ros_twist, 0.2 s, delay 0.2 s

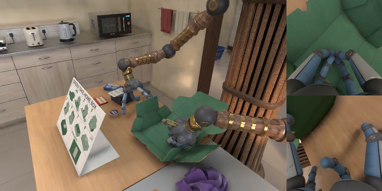R 595 -300 838, -4 58 -82, 6 -81 -58, 96, tips 0 -141 158, 117 0 176, 0 -26 113, -116 0 176. L 603 35 819, 4 -53 -85, 7 -84 53, 2, tips 0 13 179, 13 4 178, 2 -8 174, -9 2 177. Base. Camera 1096 554 1487, -46 -74 -50, -85 53 -1

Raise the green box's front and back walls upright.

right_twist: {linear: {x: -0.026, y: 0.152, z: 0.023}, angular: {x: 0.44, y: -0.02, z: 0.00}}
right_gripper: {position: 0.094}
right_thumb: {thumb_x: 0.000, thumb_y: 0.011, thumb_z: 0.011}
right_index: {index_x: 0.000, index_y: 0.000, index_z: 0.000}
right_middle: {middle_x: 0.000, middle_y: 0.000, middle_z: 0.000}
right_ring: {ring_x: 0.000, ring_y: 0.000, ring_z: 0.000}
left_twist: {linear: {x: 0.000, y: 0.000, z: 0.000}, angular: {x: 0.00, y: 0.00, z: 0.00}}
left_gripper: {position: 0.000}
left_thumb: {thumb_x: 0.000, thumb_y: 0.000, thumb_z: 0.000}
left_index: {index_x: 0.000, index_y: 0.000, index_z: 0.000}
left_middle: {middle_x: 0.000, middle_y: 0.000, middle_z: 0.000}
left_ring: {ring_x: 0.000, ring_y: 0.000, ring_z: 0.000}
cmd_vel: {linear: {x: 0.000, y: 0.000}, angular: {z: 0.00}}
